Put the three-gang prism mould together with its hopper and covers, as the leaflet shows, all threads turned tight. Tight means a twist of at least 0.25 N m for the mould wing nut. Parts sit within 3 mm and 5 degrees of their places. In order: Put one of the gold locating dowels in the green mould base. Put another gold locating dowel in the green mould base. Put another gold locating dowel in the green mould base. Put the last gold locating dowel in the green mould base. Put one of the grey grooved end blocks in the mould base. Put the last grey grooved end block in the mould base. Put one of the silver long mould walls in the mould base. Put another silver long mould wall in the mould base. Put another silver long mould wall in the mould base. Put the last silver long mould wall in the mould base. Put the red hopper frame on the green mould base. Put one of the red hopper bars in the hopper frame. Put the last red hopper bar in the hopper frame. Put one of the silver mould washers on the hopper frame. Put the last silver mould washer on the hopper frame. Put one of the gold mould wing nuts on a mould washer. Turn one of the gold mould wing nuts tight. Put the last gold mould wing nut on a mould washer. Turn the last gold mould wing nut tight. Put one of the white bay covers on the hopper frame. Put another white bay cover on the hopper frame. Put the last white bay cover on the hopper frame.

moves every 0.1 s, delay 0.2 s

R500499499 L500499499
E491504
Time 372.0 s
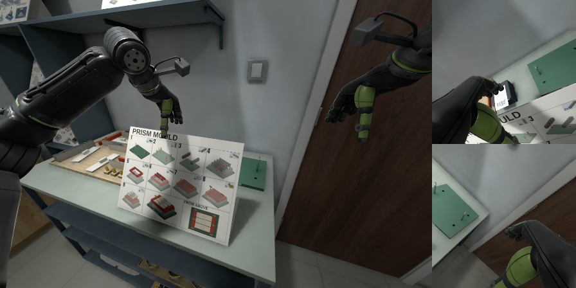C529 R578532330500600499516501599096t515488623i521606624m504606625r487607622l472604602e618524257 L466542355501600500485500401096t515512623i521394624m504394625r487393622l472396602e405533299 E509528

E470515
E438530
E406545
E379558
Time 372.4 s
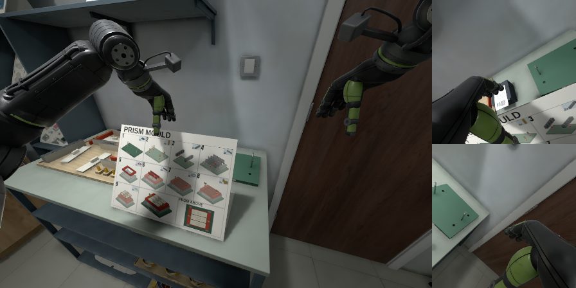C532 R566531338500600499504501600096t515488623i521606624m504606625r487607622l472604602e614522270 L452541351501600500497500400096t515512623i521394624m504394625r487393622l472396602e397532288 E502531

E362567
E356569
E362566
E381557
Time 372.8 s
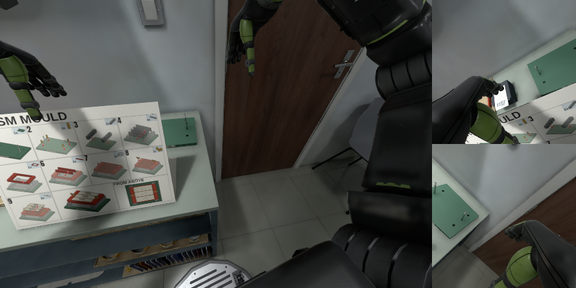C547 R496524358500600500450501587096t515488623i521606624m504606625r487607622l472604602e572516326 L393534307501600500551500414096t515512623i521394624m504394625r487393622l472396602e380525225 E470547

E410544
E445527
hold
hold
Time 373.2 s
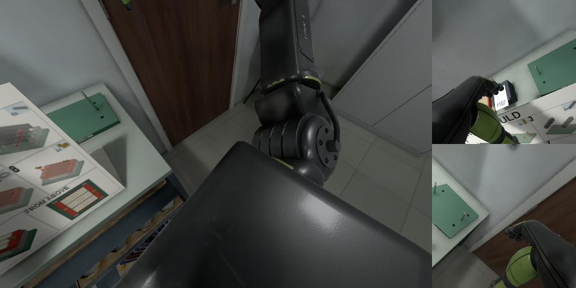C559 R441520346501600500418501557096t515488623i521606624m504606625r487607622l472604602e523512350 L369530256500600501583500444096t515512623i521394624m504394625r487393622l472396602e393521177 E445559

hold
hold
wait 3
R501496499 L501496499
R501491499e500493500 L501491499e500493500
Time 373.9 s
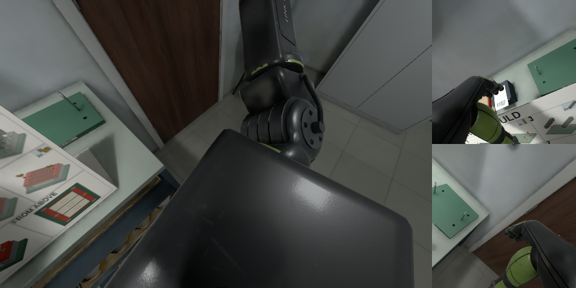C560 R437520344501600500416501554096t515488623i521606624m504606625r487607622l472604602e519511351 L368530252500600501585500447096t515512623i521394624m504394625r487393622l472396602e395521173 E443560

R501486499e500486500 L501486499e500486499
R501481499e500482500 L501481499e500482500
R501477499e499480499 L501477499e500480501
R501475499e498478499 L501475500e500479502
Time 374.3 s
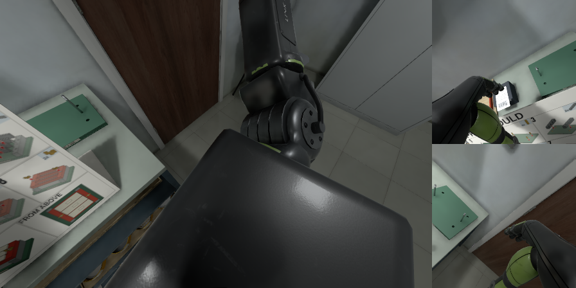C560 R437519344501600500416501554096t515488623i521606624m504606625r487607622l472604602e519512351 L368529252500600501585500447096t515512623i521394624m504394625r487393622l472396602e395521173 E443560

R501476499e499479500 L501477500e500479501
R501477499e499479500 L501477499e500479501
R501478499e500479500 L501477499e500479500
R501478499e500479500 L501478499e500479500
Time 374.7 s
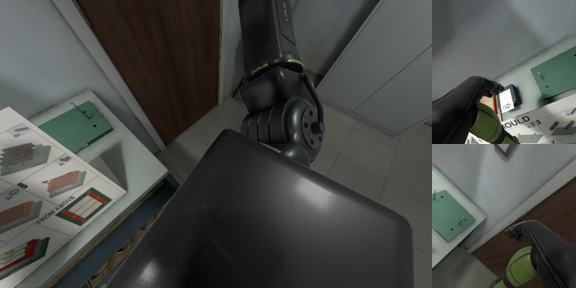C560 R437518344501600500416501554096t515488623i521606624m504606625r487607622l472604602e519512350 L368528252500600501585500447096t515512623i521394624m504394625r487393622l472396602e395521174 E443560

R501480499e500480500 L501480499e500480499
R501480499e500480500 L501480499e500481500
R501480499e500481500 L501480499e500481500
R501479499e499481500 L501479499e500481501
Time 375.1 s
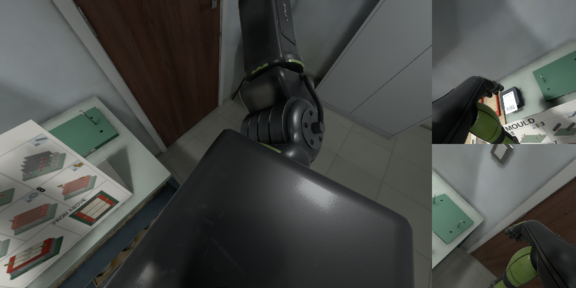C560 R437518344501600500416501554096t515488623i521606624m504606625r487607622l472604602e519510350 L368528252500600501585500447096t515512623i521394624m504394625r487393622l472396602e395520173 E443560

R501480499e499481500 L501480499e500481500
R501480499e500481500 L501480500e500481500
R501480499e500481500 L501480499e500481501
R501480500e499481500 L501480499e499482500
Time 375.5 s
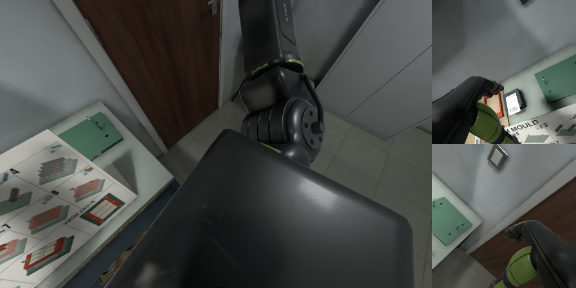C560 R437518344501600500416501554096t515488623i521606624m504606625r487607622l472604602e519510350 L368528252500600501585500447096t515512623i521394624m504394625r487393622l472396602e395520173 E443560

R501480499e499481501 L501481499e499481500
R501479499e500479500 L501479499e500479500
R501479499e500480500 L501479499e500480500
R501481499e500481501 L501481499e499481500
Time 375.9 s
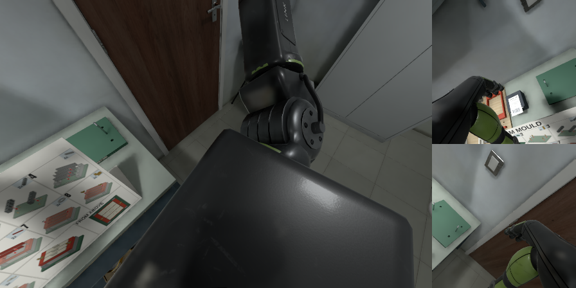C560 R437518344501600500416501554096t515488623i521606624m504606625r487607622l472604602e519510350 L368528252500600501585500447096t515512623i521394624m504394625r487393622l472396602e395520173 E443560

R501485499e501483502 L501485499e499484499
R501491500e501490501 L501491499e499490499
hold
hold
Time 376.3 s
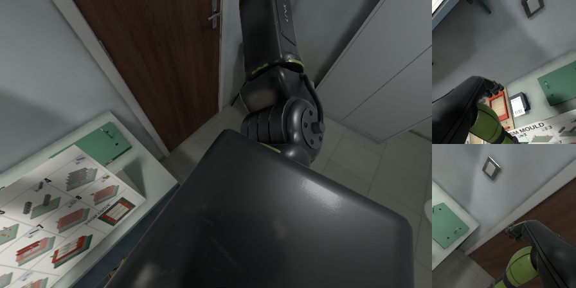C560 R437520344501600500416501554096t515488623i521606624m504606625r487607622l472604602e520511351 L368530252500600501585500447096t515512623i521394624m504394625r487393622l472396602e395521173 E443560

hold
hold
hold
E504499
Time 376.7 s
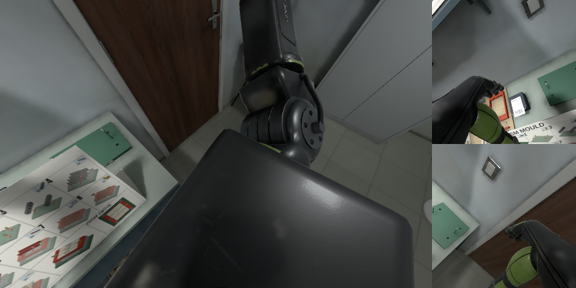C560 R437520344501600500416501554096t515488623i521606624m504606625r487607622l472604602e520511351 L368530252500600501585500447096t515512623i521394624m504394625r487393622l472396602e395521173 E443560

E522494
E551487
E584479
E613472
E631467
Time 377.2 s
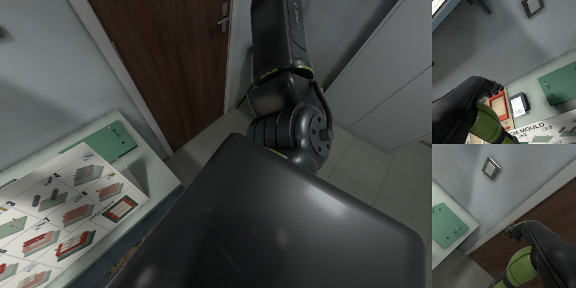C559 R452520351501600500423501564096t515488623i521606624m504606625r487607622l472604602e535512347 L372530268500600501577500436096t515512623i521394624m504394625r487393622l472396602e388521186 E450558

E636466
E626468
E604474
E571482
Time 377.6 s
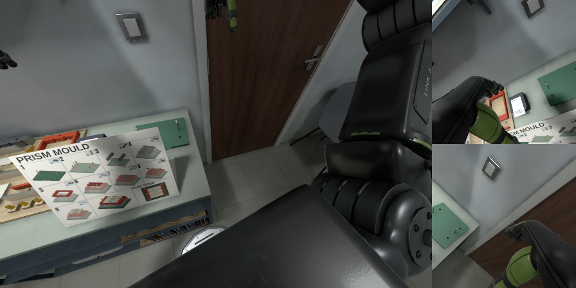C550 R531523355500600499476501597096t515488623i521606624m504606625r487607622l472604602e596515303 L418533334501600500525500403096t515512623i521394624m504394625r487393622l472396602e384525258 E486549

hold
hold
hold
hold
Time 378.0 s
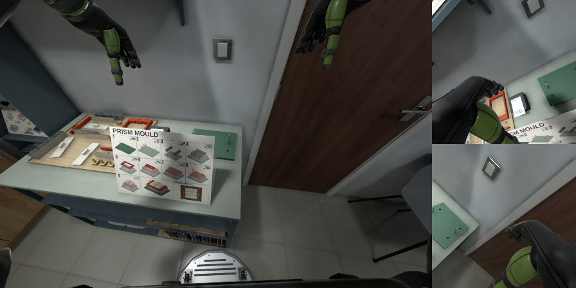C546 R561525343500600499500501600096t515488623i521606624m504606625r487607622l472604602e611516277 L446535350501600500501500400096t515512623i521394624m504394625r487393622l472396602e394526285 E500546

hold
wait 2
B500501500
B500505499
B501510499
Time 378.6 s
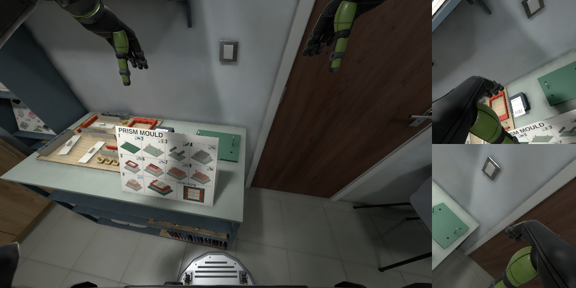C546 R561525343500600499500501600096t515488623i521606624m504606625r487607622l472604602e611516277 L447535350501600500501500400096t515512623i521394624m504394625r487393622l472396602e394526285 E500546

B501515498
B501520497
B502525497
B502529497
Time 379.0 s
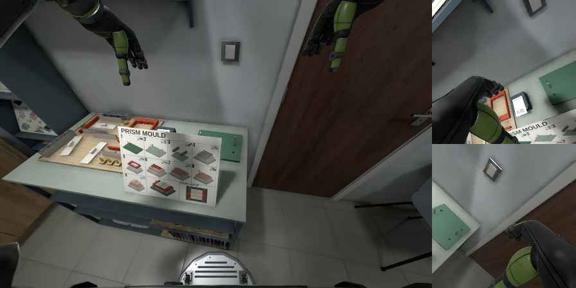C546 R561525343500600499500501600096t515488623i521606624m504606625r487607622l472604602e610516277 L446535350501600500501500400096t515512623i521394624m504394625r487393622l472396602e393526285 E500546

L499499499 B502534496
B503538495
B504543494
B504546494
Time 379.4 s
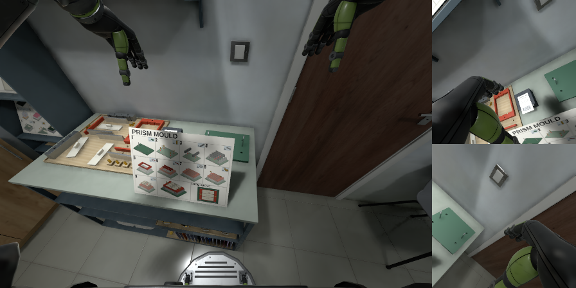C546 R561525343500600499500501600096t515488623i521606624m504606625r487607622l472604602e613516277 L446535350501600500501500400096t515512623i521394624m504394625r487393622l472396602e396526285 E500546

B503550493
B503553493
B504556493
B505559493
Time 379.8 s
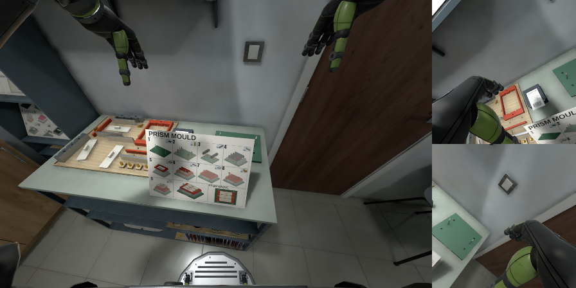C546 R561525343500600499500501600096t515488623i521606624m504606625r487607622l472604602e614516277 L446535350501600500501500400096t515512623i521394624m504394625r487393622l472396602e397526285 E500546

R499499499 B505561492
B505563491
B505564491
B504566492
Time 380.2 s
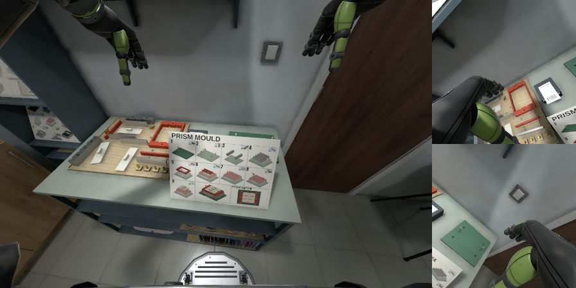C546 R561525343500600499500501600096t515488623i521606624m504606625r487607622l472604602e615516277 L447535351501600500501500400096t515512623i521394624m504394625r487393622l472396602e398526285 E500546

B504567492
B505567491
B505566491
B505566491
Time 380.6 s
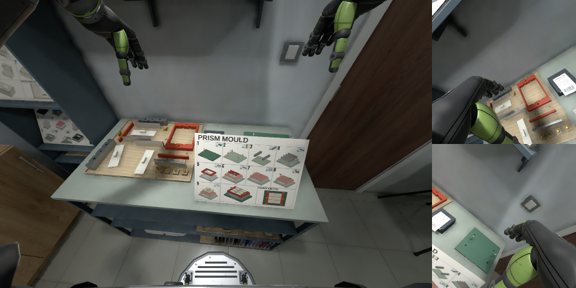C546 R561525343500600499500501600096t515488623i521606624m504606625r487607622l472604602e612516277 L447535350501600500501500400096t515512623i521394624m504394625r487393622l472396602e395526286 E500546

B505565492
B505564492
B505563492
B505561492
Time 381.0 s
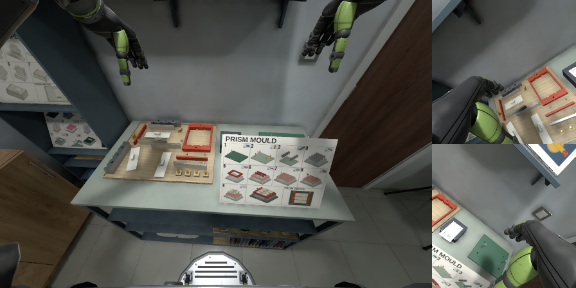C546 R561525343500600499500501600096t515488623i521606624m504606625r487607622l472604602e612516276 L447535351501600500501500400096t515512623i521394624m504394625r487393622l472396602e395526285 E500546

B504558492
B504556493
B504553493
B504549493
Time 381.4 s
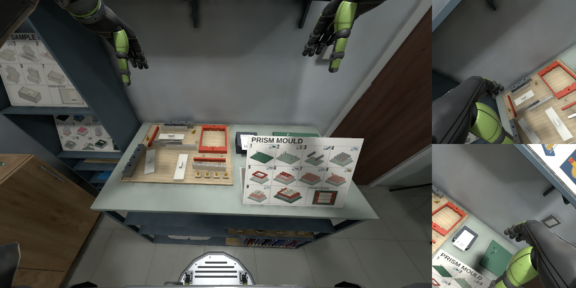C546 R561525343500600499500501600096t515488623i521606624m504606625r487607622l472604602e615516277 L447535350501600500501500400096t515512623i521394624m504394625r487393622l472396602e398526285 E500546

B503546494
B503542495
B503538495
B502533496
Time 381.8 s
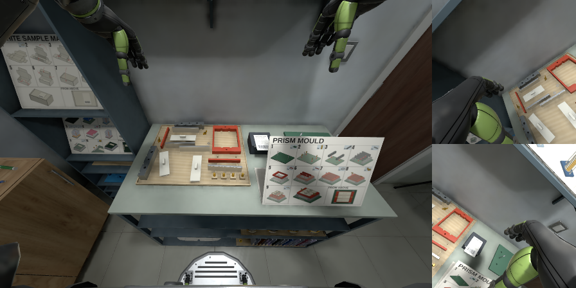C546 R561525343500600499500501600096t515488623i521606624m504606625r487607622l472604602e612516276 L447535350501600500501500400096t515512623i521394624m504394625r487393622l472396602e395526285 E500546

B502529496
B502524497
B501519497
B501514498
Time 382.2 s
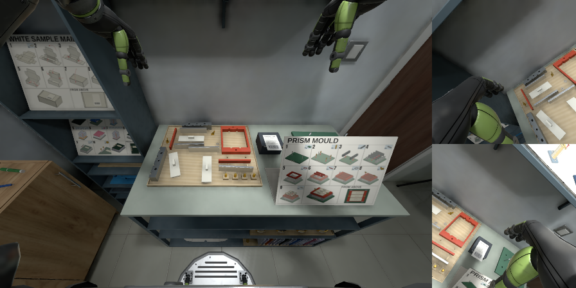C546 R561525343500600499500501600096t515488623i521606624m504606625r487607622l472604602e612516276 L447535350501600500501500400096t515512623i521394624m504394625r487393622l472396602e395526286 E500546

B501509499
hold
hold
hold
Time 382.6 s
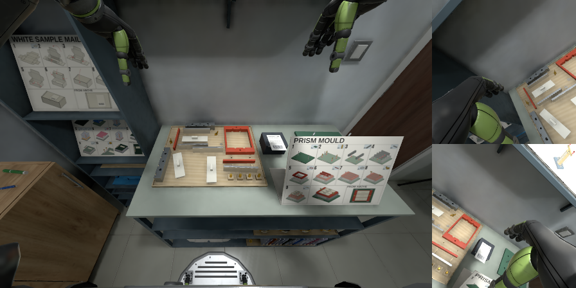C546 R561525343500600499500501600096t515488623i521606624m504606625r487607622l472604602e612516276 L447535350501600500501500400096t515512623i521394624m504394625r487393622l472396602e395526285 E500546

hold
hold
hold
hold
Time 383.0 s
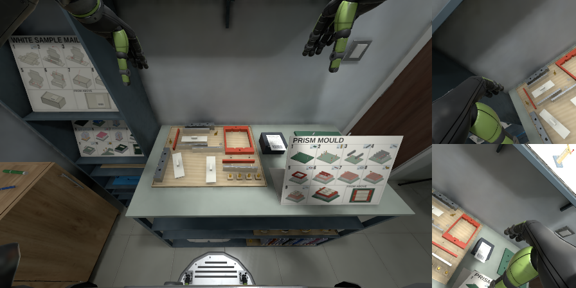C546 R561525343500600499500501600096t515488623i521606624m504606625r487607622l472604602e611516277 L447535350501600500501500400096t515512623i521394624m504394625r487393622l472396602e394526285 E500546

hold
hold
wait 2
Li501500500m501500500r500516501l500505502
Li502500500r500543492l502529507
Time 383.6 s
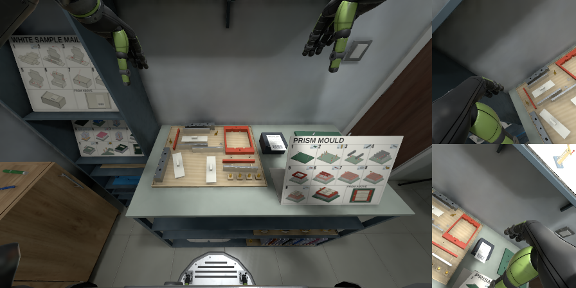C546 R561525343500600499500501600096t515488623i521606624m504606625r487607622l472604602e611516276 L447535350501600500501500400096t515512623i521394624m504394625r487393622l472396602e394526285 E500546

Li502500500m502500500r502561465l506557491
Lr503546448l507557463
Ll504530455
Ll500506469
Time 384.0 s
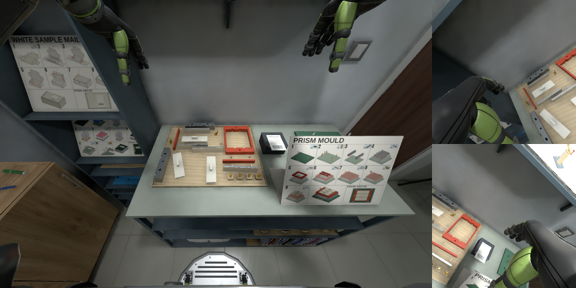C546 R561525343500600499500501600096t515488623i521606624m504606625r487607622l472604602e612516276 L447535350501600500501500400096t515512623i523395624m506394625r489458587l478455592e395526285 E500546

Ll500500490
R500499498 Lt500497501i500504501m500504500r500499496l501500496
R505501493 L506505498500503500500t500488501i500515501m500512500
R512504485 L513514497501508500500m500512500
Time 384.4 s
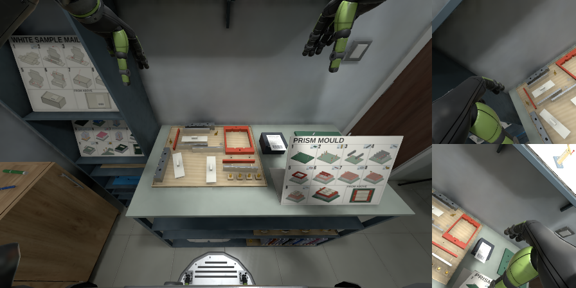C546 R561525343500600499500501600096t515488623i521606624m504606625r487607622l472604602e612516276 L447535350501600500501500400096t515512623i523396625m506395625r490460569l479462562e395526285 E500546

R521508476 L522523496501512500500t500488500i501511500m500512500l500500499
R528512470 L529529496501515499500t500489500i501511500m500512500
R531514466 L533533496501518499500t500487500i500512500m500512500
R532515465 L533534496501518500500t500487500i500511500m500512500
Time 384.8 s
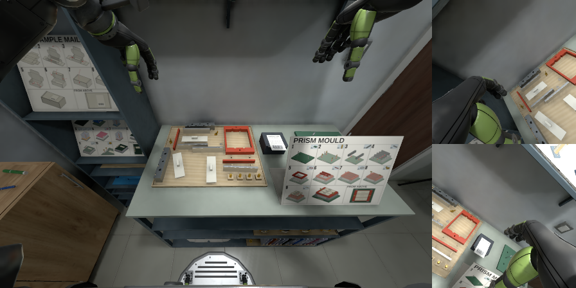C546 R570529334500600500500500600096t515488623i521606624m504606625r487607622l472604602e620522269 L456544350501600501484501401069t515496624i524413626m506411625r490460566l479461560e394531287 E500546

R531517466 L532535496501518500500t500489500i500512500m500512500
R529519467500499500500 L531536496501518499500t500490500i500512500m500512500e504518508
R528521467 L531536496501518499500t500491500i500506500m500511500e505518508
R528522468 L531536495501518499500t500491500i500505500m500505500e507519509
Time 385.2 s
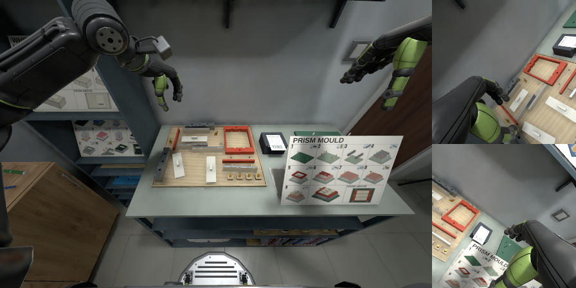C546 R585538317500600500499500600096t515488623i521606624m504606625r487607622l472604602e630534254 L472562348502600502454503411035t515480624i524431626m506429625r490460566l479461560e395539291 E500546

R525525472 L531536495501518499500t500497500m500504500
R519529478 L532536496501519499500t500496500
R511526486 L531538497501519499500t500496499i499504499m500504499r500500499
R504520494 L531538496501518499500t500498500i500501500m500501500
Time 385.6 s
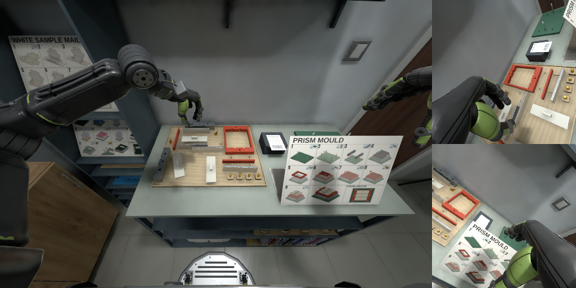C546 R595548307500600500499500600096t515488623i521606624m504606625r487607622l472604602e635547238 L484577347503600503434504425025t515474625i524434626m506434625r490460566l479461560e400548296 E500546

R499511498 L531538496501518498500
L531538496501518498500m500499500
L530539496501518499500i500499500e522521510
L531540495500518499500e524521509
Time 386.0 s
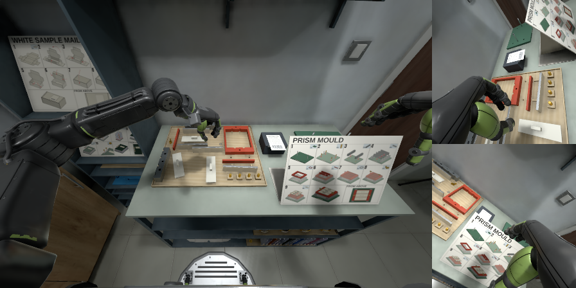C546 R596554306500600500499500600096t515488623i521606624m504606625r487607622l472604602e635550233 L501596346505600502414506450022t515472625i524435626m506435625r490460566l479461559e408559301 E500546

L531540495501518499500
L532540496501518499500
R499499499 L531540496501518499500
L531540495501518498500
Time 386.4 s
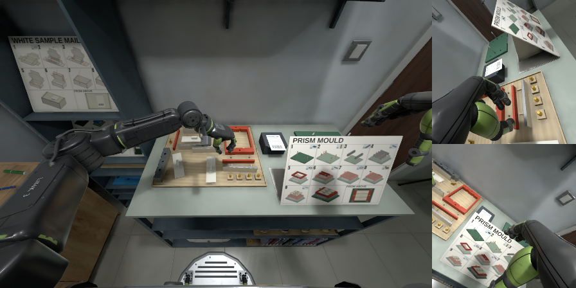C546 R596555306500600500499500600096t515488623i521606624m504606625r487607622l472604602e635551233 L515615345507600501403507476022t515472625i524435626m506435625r490460566l479461559e420569305 E500546

L527541496501516498500
L522540497501513499500
L513533497501508500500
L505524498500503500500
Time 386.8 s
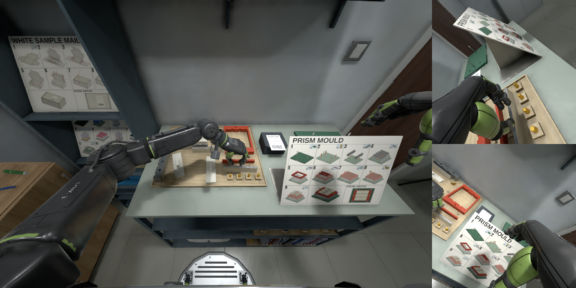C546 R596555306500600500499500600096t515488623i521606624m504606625r487607622l472604602e635550233 L526633343508600500400508498022t515472625i524435626m506435625r490460566l479461559e434581305 E500546

L500513499500501499500
hold
hold
hold
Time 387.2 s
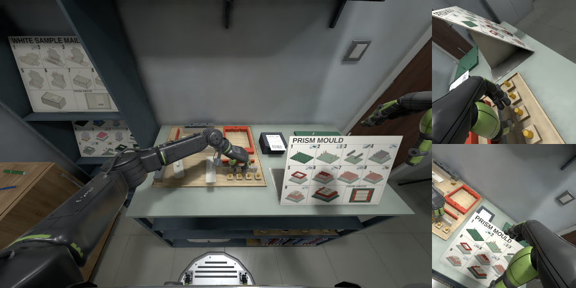C546 R596554306500600500499500600096t515488623i521606624m504606625r487607622l472604602e635550234 L527638344509600500400509499022t515472625i524435626m506435625r490460566l479461559e438585304 E500546

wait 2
L499498498
R498498498 L498498498
hold
R498498498 L499498499
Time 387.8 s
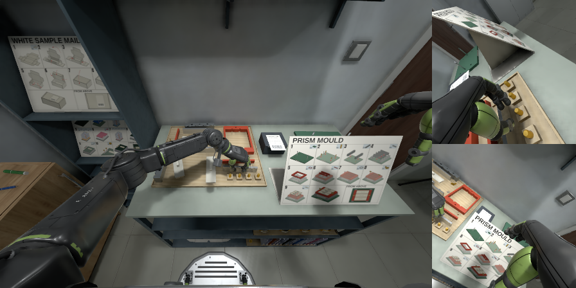C546 R596554306500600500499500600096t515488623i521606624m504606625r487607622l472604602e635550234 L527638343509600500400509499022t515472625i524435626m506435625r490460566l479461559e437584304 E500546

hold
hold
L501506493e500501500
L503513488500499499500e499505498
L502517490
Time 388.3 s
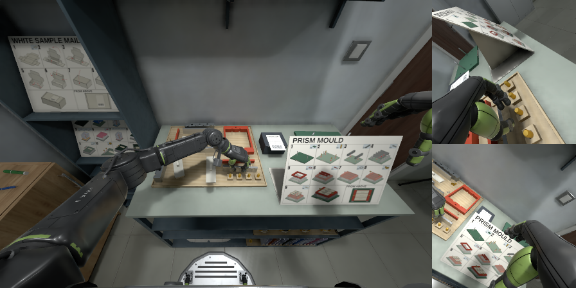C546 R596554306500600500499500600096t515488623i521606624m504606625r487607622l472604602e635550234 L528640342509600500400509499022t515472625i524435626m506435625r490460566l479461559e437584304 E500546

L500516496
L499510499
L499502499
L500498499500500500500
